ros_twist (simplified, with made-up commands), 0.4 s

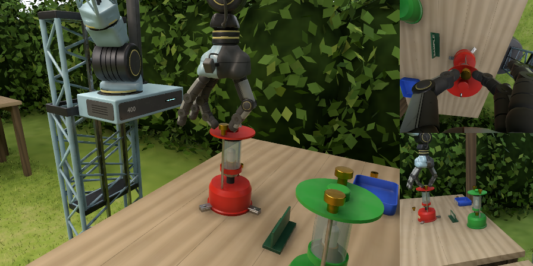R 561 -119 247, 0 0 -100, -99 -10 0, 27, tips 0 -27 175, 30 98 174, 0 23 177, -30 100 174. Camera 876 -686 426, -53 79 -31, 83 56 0

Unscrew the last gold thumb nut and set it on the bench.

twist: {linear: {x: 0.000, y: 0.000, z: 0.012}, angular: {x: -0.01, y: 0.02, z: -0.78}}
gripper: {position: 0.035}
thumb: {thumb_x: 0.000, thumb_y: 0.001, thumb_z: 0.003}
index: {index_x: 0.000, index_y: 0.048, index_z: -0.032}
middle: {middle_x: 0.000, middle_y: 0.004, middle_z: 0.002}
ring: {ring_x: 0.000, ring_y: 0.043, ring_z: -0.033}
